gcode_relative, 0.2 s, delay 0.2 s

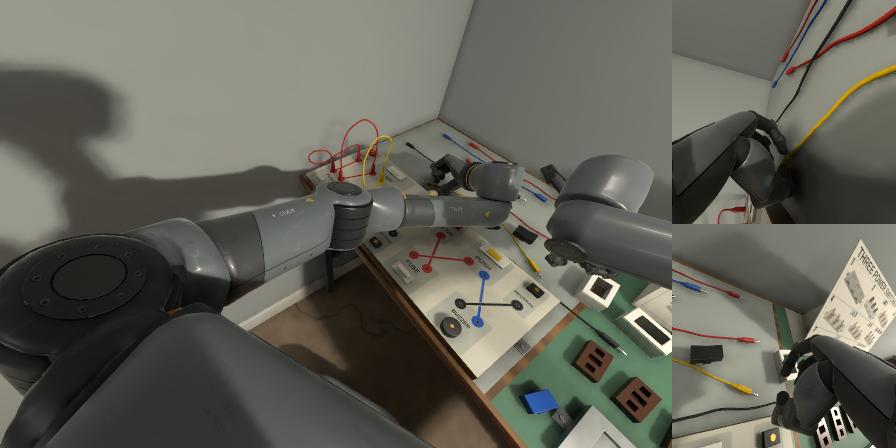R 540 -254 897, -7 2 -100, 42 -91 -5, 10, tips 17 28 108, 26 65 109, 6 44 75, -13 40 67. L 725 32 824, -1 58 -81, -97 -21 -15, 4, tips 17 -32 107, 25 -62 108, 6 -44 75, -13 -40 66. Base. Head 28 52. Camera 131 15 1332, 53 30 -79, 47 -88 -2

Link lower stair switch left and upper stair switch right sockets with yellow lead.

T1 G91 G1 X0.0 Y0.0 Z0.0 A0.0 B0.0 C0.0 S9.9
T2 G91 G1 X0.2 Y0.7 Z0.2 A0.0 B0.0 C0.0 S0.0
T2 M100 (thumb) -0.1 -1.7 0.1
T2 M100 (index) -0.3 2.8 -0.1
